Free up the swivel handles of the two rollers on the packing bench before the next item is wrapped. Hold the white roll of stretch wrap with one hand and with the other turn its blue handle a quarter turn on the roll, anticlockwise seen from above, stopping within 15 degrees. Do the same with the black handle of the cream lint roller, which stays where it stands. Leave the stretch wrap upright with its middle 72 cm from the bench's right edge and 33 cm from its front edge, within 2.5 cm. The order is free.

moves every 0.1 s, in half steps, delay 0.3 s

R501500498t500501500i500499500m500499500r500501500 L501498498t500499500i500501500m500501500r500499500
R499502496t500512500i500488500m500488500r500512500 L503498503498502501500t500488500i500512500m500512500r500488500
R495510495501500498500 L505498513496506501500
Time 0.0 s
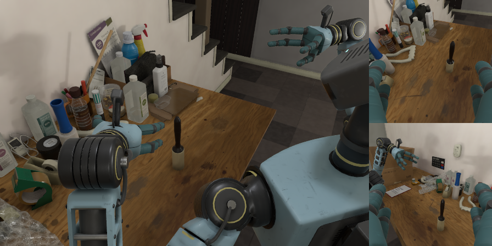C539 R568576430407507463463498593112t519434631i519566631m481566631r481434631e640637416 L467590356500550587599510495112t519566631i519434631m481434631r481566631e473630272

R486522495502500493500t500511500i500489500m500489500r500511500 L508496531492512502500t500489500i500511500m500511500r500489500
R476538494503500489500t500509499i500490499m500490499r500510499 L511496551486518502500t500489500i500511500m500511500r500489500
R464554491504500484500t500504501i500494501m500494501r500506501 L513500573480524501500t500489500i500511500m500511500r500489500
R454568489505500480500t500514501i500480501m500480501r500520501 L513506590473528501500t500489500i500511500m500511500r500489500
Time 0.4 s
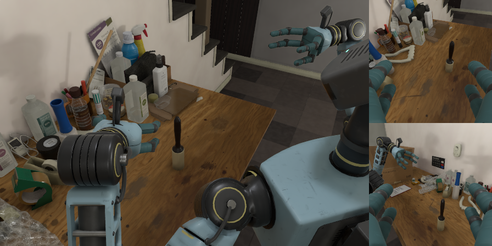C539 R567577430407508463463498593092t519446631i519555632m481555632r481445632e640637416 L467590358502551586599510492093t519554631i519445631m481445631r481555631e472628273

R447576487505500480500t500504500i500495500m500495500r500505500 L514518600469532500500t500490500i500511500m500511500r500489500
R445578486505500480500t500513499i500481499m500481499r500519499 L511530605466534496500t500496500i500509500m500509500r500491500
R444580484505500480500t500495499i500507499m500507499r500493499 L509546607467534492500t500496500i500504500m500504500r500496500
R444580484506502482500 L507560606470534489500t500499500i500500499m500500499r500500499
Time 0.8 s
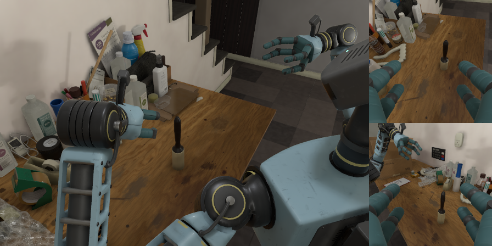C539 R561587429408518464463499593067t519457632i519541633m481541633r481459633e639640415 L469591370513562577597509477068t519541631i519457631m481457631r481543631e461617281

R444580484504502482500i500511499m500511499r500489499 L506570602473534484500t500492499i500510499m500510499r500490499
R444580484505502486500 L504578596478534481500t500499500i500502500m500502500r500498500
R444580484503500489500 L502580588486534477500t500491499i500514499m500514499r500486499
R444580484504500491500 L502580578493534473500t500502500i500497500m500497500r500503500
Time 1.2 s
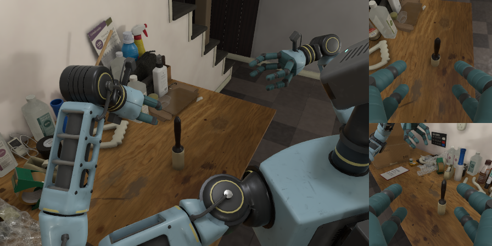C539 R552598427410526465463500593074t519454631i519544632m481544632r481456632e638642413 L470598385528572563592500460061t519538631i519461631m481461631r481539631e453610291

R443580486 L501576568501534471500i500497500m500497500
R443582486501500496500 L501570560508534469500
R443582488 L500564549512534468500r500503500
R445584487500500500500 L503558543517532469500t500501500
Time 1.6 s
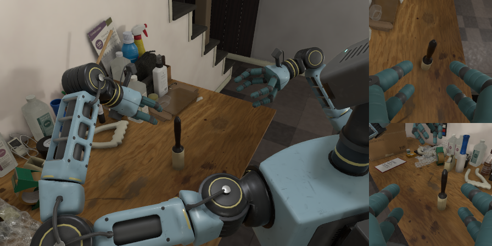C539 R542613424412533465464501593079t519453631i519547631m481547631r481453631e635647411 L471612400551571548580482442052t519535631i519466631m481466631r481534631e448606305

R446584491499500504500 L503554536521532468500i500499500m500499500
R447586493 L506550531523530469500
R448586497498498507500 L505546528525530469500
R448586499498498507500 L507542525525528471500
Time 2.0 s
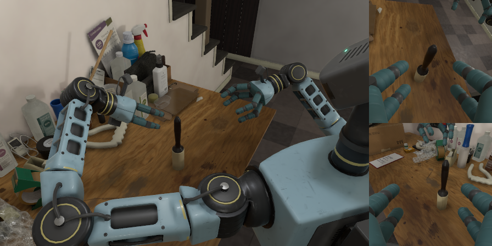C539 R534624423412534465463501593079t519453631i519547631m481547631r481453631e633651408 L471620407568560542565475429057t519536631i519464631m481464631r481536631e447607310

R449586501498498509500 L506538523526528473500
R451588502496496509500 L507536521528528472500
R455582503498496509500 L509530518527528476500
R462574504498498509500 L510526514524524479500e504540557
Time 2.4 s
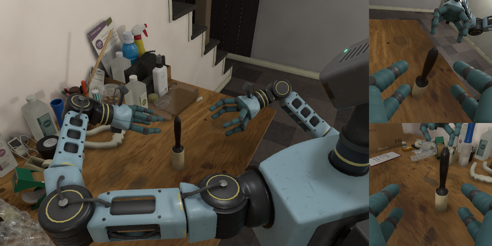C539 R524639423412529463462501593079t519453631i519547631m481547631r481453631e628658402 L472628412585539535546476415057t519537631i519463631m481463631r481536631e446609318

R468562504498498509500 L509522512520522482500e509572551
R470562506498498509500 L509522510520520482500e517598549
R467568509498498509500 L507524511524522479500e531620562
R463576510496496509500 L503528510525522477500e544626573
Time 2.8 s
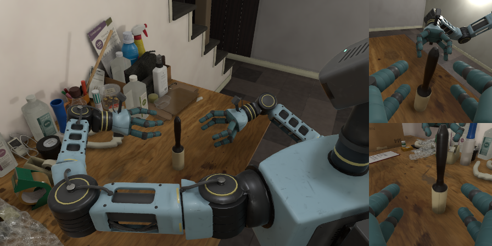C539 R517650424411525461460501592079t519453631i519547631m481547631r481453631e624660399 L473632414593526527532482407057t519537631i519463631m481463631r481536631e446611325

R462576512496496509500 L503530510525524477500e558620580
R467568509 L502528508521520478500e560600579
R475552507500498506500 L505520505516516483500e553572569
R486534502 L507512502512512489500e543546553
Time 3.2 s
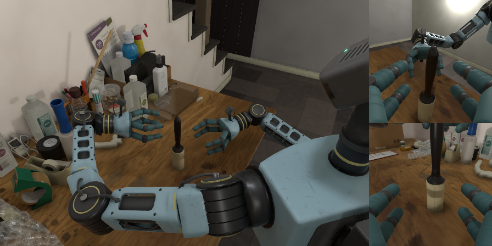C539 R512661425411520459458500591079t519453631i519547631m481547631r481453631e618661397 L474635416598513517518492402057t519537631i519463631m481463631r481536631e449627334

R494518500
hold
R502502499500500500500
R502498499
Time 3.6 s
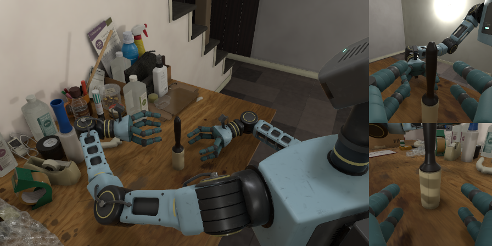C539 R507669426411516458457500590079t519453631i519547631m481547631r481453631e612661396 L474638417599503510510499400057t519537631i519463631m481463631r481536631e457641344

hold
hold
hold
hold
R505498497 L505496497
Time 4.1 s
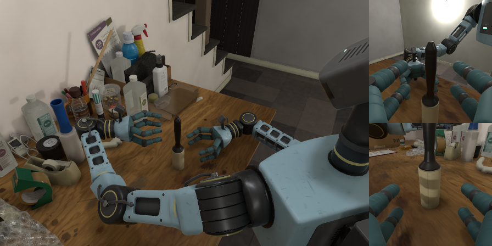C539 R507670426411516458457500590079t519453631i519547631m481547631r481453631e611660396 L474638417600503509509500400057t519537631i519463631m481463631r481536631e459642346

L507496496
hold
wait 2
Rt500501500i500499500m500499500r500501500 Lt500499500i500501500m500501500r500499500
R497498495t500505500i500495500m500495500r500505500 L510500497t500495500i500505500m500505500r500495500
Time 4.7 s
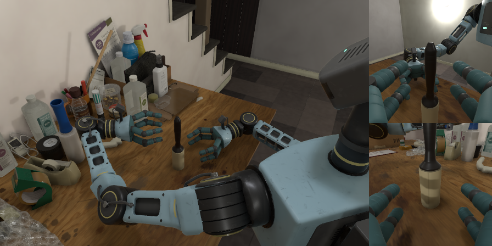C539 R507670426411516458457500590079t519453631i519547631m481547631r481453631e612661396 L475638417600503509509500400057t519537631i519463631m481463631r481536631e459642346

R487500491 L516500500
R473504484t500505500i500495500m500495500r500505500 L529500501t500495500i500505500m500505500r500495500
R461506479t500505500i500495500m500495500r500505500 L542500502502500499500t500495500i500505500m500505500r500495500
R450508474498500501500t500501500i500499500m500499500r500501500 L552502501t500498500i500502500m500502500r500498500
R445510471t500507500i500489500m500489500r500511500 L556502502t500493499i500511498m500511498r500489498
R447510470t500502500i500497500m500497500r500503500 L554502500t500498500i500503500m500503500r500497500
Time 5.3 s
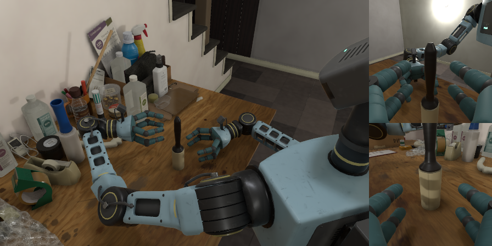C539 R506670425411516458457500590070t519457631i519543631m481543631r481457631e610660396 L477638417600503509509500400048t519532631i519468631m481468631r481532631e459643345

R454508475t500510499i500486499m500486499r500514499 L548500502t500492498i500513497m500513497r500487497
R466504480t500499500i500502500m500502500r500498500 L537498501t500501501i500498501m500498501r500502501
R476502486 L527498501
hold
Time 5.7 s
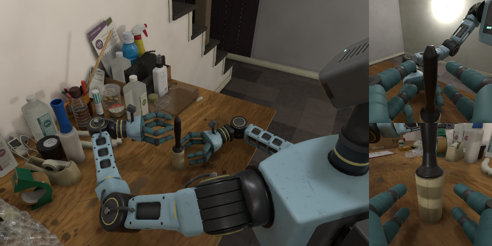C539 R497672421411516457457501590058t519463631i519536631m481536631r481464631e604659394 L484639418600502508508500400036t519526631i519475630m481475630r481525630e460646343

hold
Lt500501500
hold
hold
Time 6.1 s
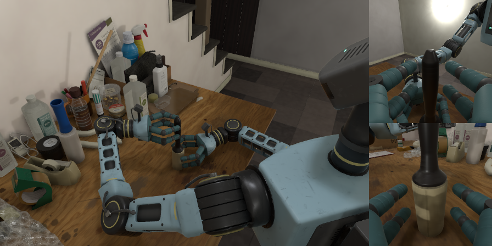C539 R492672419411516457457501590058t519462631i519537631m481537631r481463631e600657394 L489639418600502508508501400037t519527631i519474631m481474631r481526631e461647342

Rt500512500i500488500m500488500r500512500 Lt500487500i500512500m500512500r500488500
Lt500496499i500506499m500506499r500495499
Rt500508500i500492500m500492500r500508500 Lt500496500i500504500m500504500r500496500
Rt500504499i500493499m500493499r500507499 Lt500494500i500506500m500506500r500495500
Rt500508498i500488497m500488497r500512497 Lt500495500i500505500m500505500
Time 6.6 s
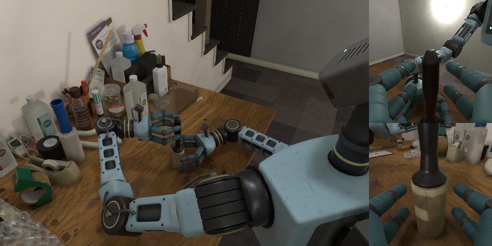C539 R492672419411516457457501590056t519464631i519536631m481536631r481464631e600657393 L489639418600502509509501400035t519525632i519475631m481475631r481525631e461647342

Rt500513496i500480494m500480494r500519494 Lt500494500i500505500m500505500r500495500
Lt500497498i500505498m500504498r500496498
Rr500518495 Lt500492496i500512495m500511495r500490495
Lt500488495i500519492m500518492r500484493
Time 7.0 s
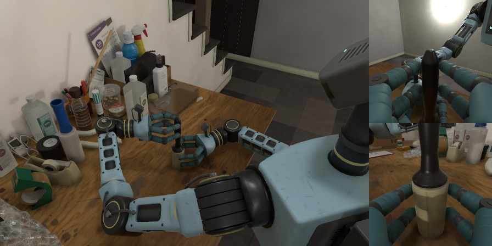C539 R492672419411516457457501590038t519473631i519527631m481527631r481473631e600657393 L489639418600502509509501400019t519517632i519482631m481483631r481517631e461647342

Li500519492r500484493
L503498497500496500500
R503498497501502502500 L503498497500492500500
R503498497501504502500 L503498495500482500500
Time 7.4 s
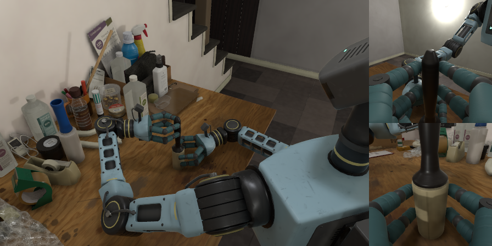C539 R492672419411516457457501590037t519474630i519527631m481527631r481474631e600657393 L489639418600502509509501400016t519516630i519484631m481484630r481515630e461647342

R503498497501508502500 L504498493500472500500
R503498497500510500500 L504498491500464500500
R503498497500512500500 L506500490500456500500e501520417
R505498497500512500500 L506500492500454500500e516530417
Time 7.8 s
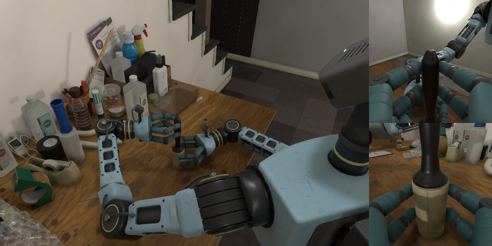C539 R492672419410516458458500591037t519474630i519527631m481527631r481474631e600658393 L489639418599502514514500401016t519516630i519484631m481485630r481515630e460648340

R503498497501512502500 L506500492500452500500e529540420
R503498497501512502500 L504500493500452500500e536540423
R503498497499512502500 L504500493500450500500
R503498497498512501500 L504500493500450500500
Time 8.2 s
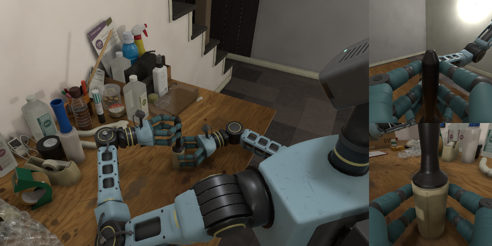C539 R492672419408516464463500593037t519474630i519527631m481527631r481474631e603660391 L490639418593502536536501407016t519516630i519484631m481485630r481515630e460651327

R503498497500512500500 L506500492500450500500
R503498497500512500500 L506500492500450500500
R503498497500512500500 L506500492500450500500
R503498497500512500500 L506500492500452500500
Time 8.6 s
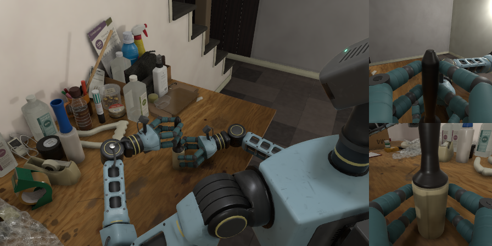C539 R492672419406516470470500595037t519474630i519527631m481527631r481474630e605663389 L490639417580503559559501420016t519516630i519484631m481485630r481515630e465656315

R503498497501514502500 L507500494500452500500
R503498497501514502500 L507500494500452500500
R501498498499512502500 L507500494500450500500
R501498498498512501500 L507500494500450500500
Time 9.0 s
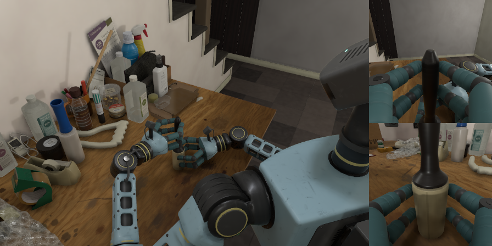C539 R492672418404516476476500597037t519474630i519527631m481527631r481474630e607665387 L490639417562503578578501438016t519516630i519484631m481485630r481515630e471658303

R501498498500512500500 L507502496500452500500
R501498498500510500500 L507500496502460499500
R502498499501508502500 L507498496502468499500e513494478
R502498499501506502500 L507498496502478499500e522510490
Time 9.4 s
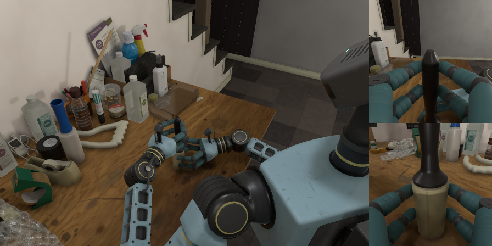C539 R492672418403516482482500598037t519474630i519527631m481527631r481474630e609667385 L490639417539503592592500461016t519516630i519484631m481485630r481515630e475656293

Le517512495
hold
hold
hold
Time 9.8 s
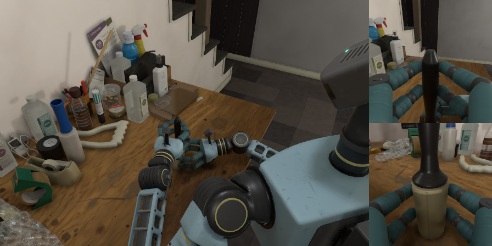C539 R492672418402516487487500599037t519473630i519527631m481527631r481474630e610668383 L490639417523502597597500477016t519516630i519484631m481485630r481515630e476653288

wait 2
R506498498t500505499i500491498m500490498r500509498 L501500496t500494498i500510496m500509497r500493497
R508498500t500499500i500499500m500501500r500501500 L500498494t500499500i500499500m500499500r500499500
Rt500498500i500502500m500502500r500498500 Lt500502500i500498500m500498500r500502500
R508498500t500496500i500504500m500504500r500496500 L502498493t500504500i500496500m500496500r500504500
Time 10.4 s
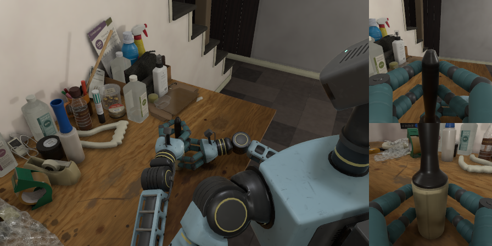C539 R492672418402516487487500599037t519473630i519527631m481527631r481474631e610668383 L490639417521502598598501479016t519516630i519484631m481485630r481515630e477654288

R508498500t500490500i500511500m500510500r500489500 L502500493t500511500i500490500m500489500r500511500
R510498499t500477500i500523500m500523500r500477500 L501500489t500523500i500477500m500478500r500524500
R514496498t500475500i500526500m500526500r500474500 L498500486500504500500t500522500i500478500m500478500r500523501e486474485
R520496499t500482500i500519500m500519500 L494500483500510500500t500515500e475460482
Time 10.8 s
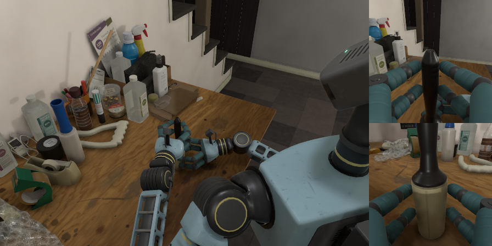C539 R493672419402516487487500599044t519470631i519530631m481530631r481471631e610668383 L490639416521502598598500479023t519519631i519480631m481482631r481518630e477654287

R532494502 L485500475498518501500m500491500e480460478
R545492505t500498500r500496500 L477498467500524500500i500497500e508490481
R556486508 L463494460500526500500
R561480513501498502500 L448490460504522499500
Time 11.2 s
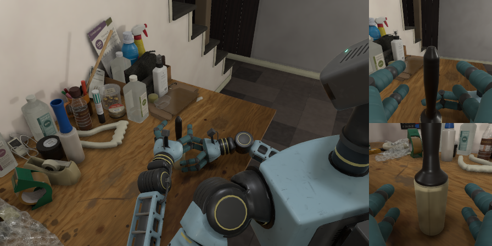C539 R495672419402515487487500599093t519444631i519554632m481554631r481446631e612669383 L490639414524503597597500476067t519542631i519459631m481460631r481541631e475651285

R556468523499496504500 L428488469504510499500
R546458533500494506500 L407490483504496499500
R531444548498492507500 L389492496502480499500
R517434558496492507500 L377492505502470499500e488502511
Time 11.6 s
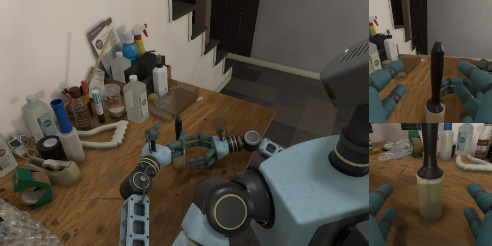C539 R503670420402515487487500599096t519443631i519556631m481556631r481443631e618670383 L483639408536503593593500464069t519543631i519457631m481457631r481542631e478650283

R507428566495492505500 L372492509504464501500e485498512
R501426568494492502500 L368490510504462501500
R495424569496492499500 L368490508506462500500
R492424566497494497500 L366492508506462500500
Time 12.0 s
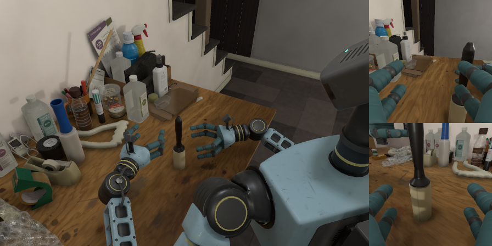C539 R507662428402512483483501599096t519443631i519556631m481556631r481443631e620668387 L466638408528502596596500472069t519543631i519457631m481457631r481542631e479653285

R491424560501494496500 L365492506504464501500
R490432550503496497500 L365490504504466501500
R493444537506496498500 L366490502502470501500
R496458524 L366490502502472499500
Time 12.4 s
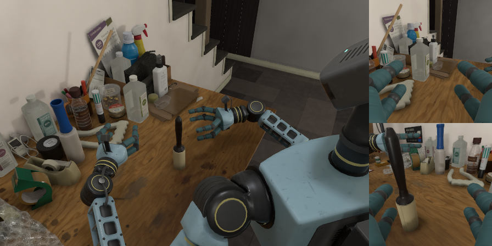C539 R506649440403512478479503598096t519443631i519556631m481556631r481443631e613658399 L442637409506499600600501494069t519543631i519457631m481457631r481542631e475653289

R499474513504498499500 L366488502500476500500e453478541
L366488502498480499500e447470543
L374486502496484499500e447466543
L388488500493486498500e453468543
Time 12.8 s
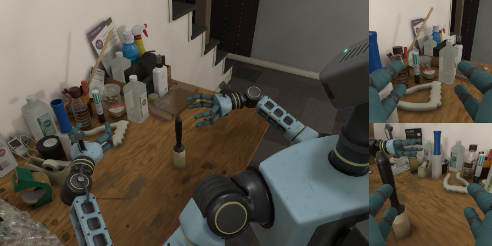C539 R505642444404514477477501597096t519443631i519556631m481556631r481443631e610653403 L423635410494497600600501506069t519543631i519457631m481457631r481542631e471653293

L413490500e463472534
L440492499496492499500e474478525
L467494498e484486517
hold
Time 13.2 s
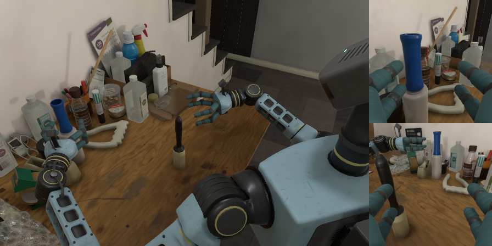C539 R505641445404514477476501597096t519443631i519556631m481556631r481443631e610652404 L403634410486499599599500514069t519543631i519457631m481457631r481542631e464649300

hold
hold
L502498499
hold
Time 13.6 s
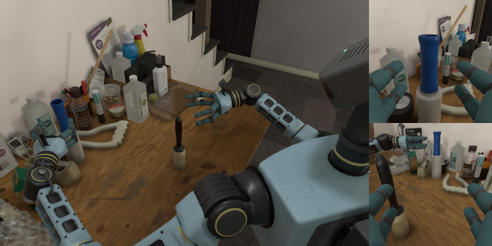C539 R505641445404514477476501597096t519443631i519556631m481556631r481443631e610652404 L397633410484501599599500516069t519543631i519457631m481457631r481542631e461646303

L502498499t500495500i500505500m500505500r500495500
L502498506
L499498513t500495500i500505500m500505500
L497498528t500495500i500505500m500505500r500495500
L494498539500498500500t500495500i500505500m500505500r500495500
L493498551t500498500i500503500m500503500r500497500
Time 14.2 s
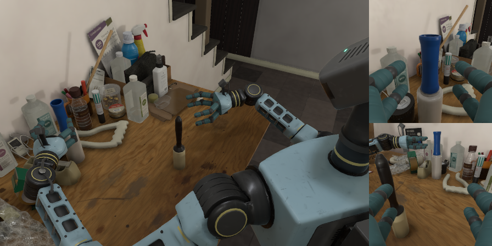C539 R505641445404514477476501597096t519443631i519556631m481556631r481443631e610652404 L397633411483501599599500517062t519539631i519461631m481461631r481539631e460646304

L492500556t500494499i500510499m500510499r500490499
L491498554t500497500i500505500m500505500r500495500
L494498547t500500501i500501500m500501500r500499500
L496498534t500502500i500497500m500497500r500503500
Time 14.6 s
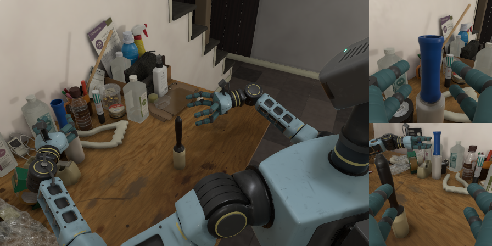C539 R505641445404514477476501597096t519443631i519556631m481556631r481443631e610652404 L395634419483501599599500517051t519534631i519466631m481466631r481534631e457644310

L498498523t500502500
L501498512m500498500
hold
hold
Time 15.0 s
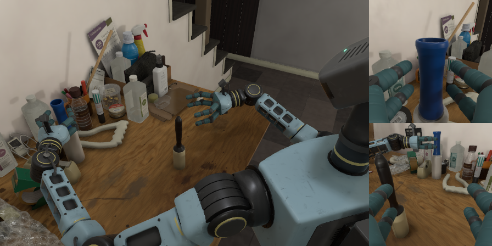C539 R505641445404514477476501597096t519443631i519556631m481556631r481443631e610652404 L394634425483501598599500517049t519533631i519468631m481468631r481532631e456643315

hold
Lt500494500i500506500m500506500r500494500
Lt500488500i500512500m500512500r500488500
Lt500488500i500512500r500488500
Lt500497499i500506499m500505499r500494499
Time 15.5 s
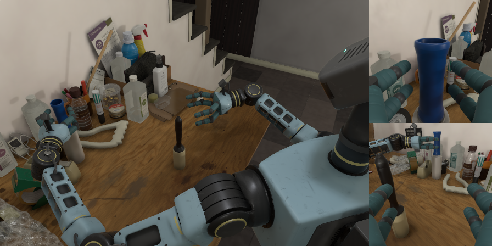C539 R505641445404514477476501597096t519443631i519556631m481556631r481443631e610652404 L394634426483501598598500517051t519533631i519467631m481467631r481533631e455643316

Lt500495498i500510497m500509497r500491497
Lt500490496i500517494m500516494r500484494
L501496498t500489496i500517494m500517494r500483494
L503492497m500516495
L503486497
L506478498500502500500t500490498
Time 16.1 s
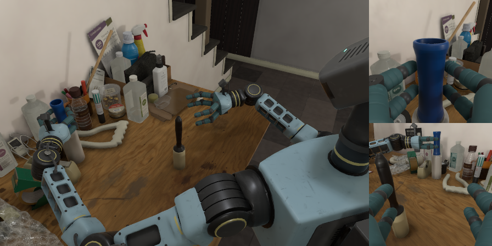C539 R505641445404514477476501597096t519443631i519556631m481556631r481443631e610652404 L394634426483501598598500517031t519523630i519477630m481477630r481523630e455643316

L512466499500504500500
L525460500500510500500
L539458498500518500500
L558462499500528500500
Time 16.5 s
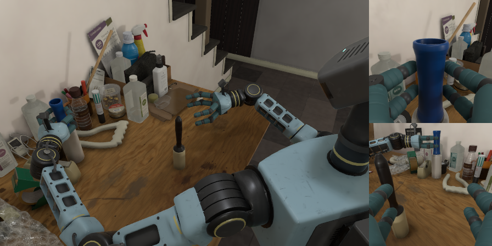C539 R505641445404514476476501597096t519443631i519556631m481556631r481443631e610652404 L394633426483501599599500517031t519523630i519477630m481477630r481523630e455642316

L575466501500538500500
L588470504500546500500
L594472504500550500500
L597476506500552500500
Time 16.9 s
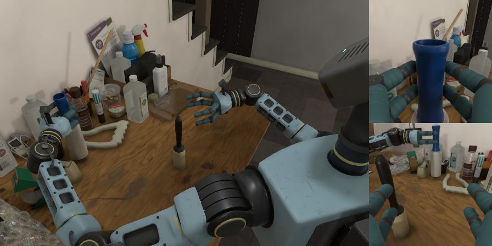C539 R505641445404514477476501597096t519443631i519556631m481556631r481443631e610652404 L399627427493502600600500507030t518523630i519477630m481478630r481523630e454640315

L599478507500552500500
L600478509502552501500
L600478511502552499500
L600478511502552499500
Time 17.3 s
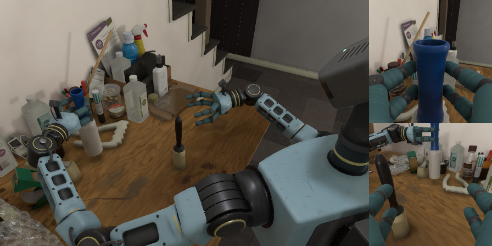C539 R505641445404514477476501597096t519443631i519556631m481556631r481443631e610652404 L414624428518502598598499482030t518523630i519477630m481478630r481523630e453639317

L601478513500552500500
R504498499 L603478514500552500500
R504498501501498502500 L604480518500552500500
R506498507 L605480520500552500500
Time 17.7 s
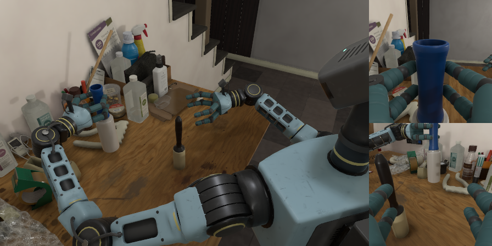C539 R505641445404514477476501597096t519443631i519556631m481556631r481443631e610652404 L429621430544501590590499456030t518523630i519477630m481478630r481523630e453639322

R509496510502496501500 L605480522500552500500
R510496514502494499500 L606480524500552500500
R510496516502492499500 L606480524502552499500
R510496516500492500500 L606480526502552499500
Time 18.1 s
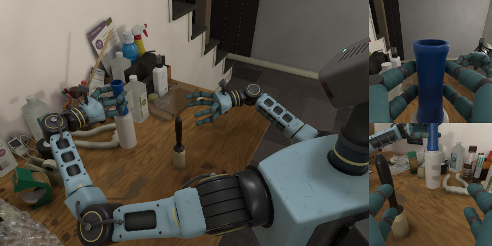C539 R505641446404514476476501597096t519443631i519556631m481556631r481443631e610651405 L445618433567501574574499433030t518523630i519477630m481478630r481523630e452638331

R510496514501494502500 L607482528501552502500
R509496510501494502500 L607482530501552502500
L607482530501550502500
R505498503 L600482528500546500500
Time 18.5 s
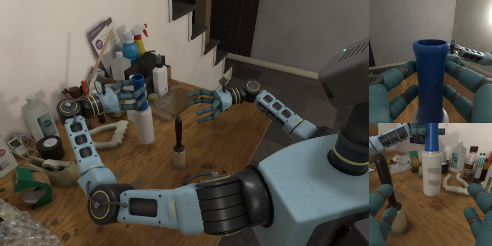C539 R506641449405514472472500596096t519443631i519556631m481556631r481443631e608648406 L461616437585501553553499415030t518523630i519477630m481478630r481523630e455636343

L591484524500540500500
L571488519500532500500
L553490511500522500500
L533492506500514500500
